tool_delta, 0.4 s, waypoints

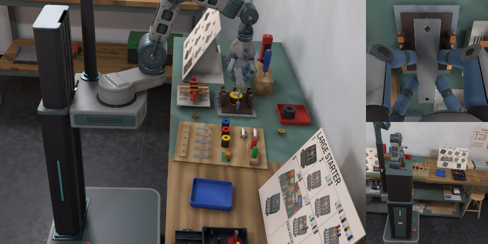R 279 874 1672, -1 100 0, -71 -1 71, 47, tips 0 -32 156, 33 0 157, 0 33 157, -33 0 156. Base. Camera 1017, 3 55 83, 100 -6 0

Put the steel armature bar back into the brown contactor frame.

R500499515500500500485t500518492i471500487m500471486r527500487 B500500500
